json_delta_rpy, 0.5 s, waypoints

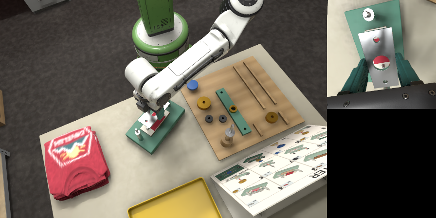R 740 -201 918, 0 1 -100, 81 59 0, 53. Base. Camera 1125 -199 1660, -46 4 -89, 28 95 -10

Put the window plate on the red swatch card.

{"arm": {"position": {"x": -0.1, "y": -5.8, "z": -43.3}, "rotation": {"roll": -0.2, "pitch": -0.3, "yaw": 0.6}, "grip": 0.46}, "base": {"forward": 0.1, "left": 0.1, "turn_left": 0.0}}
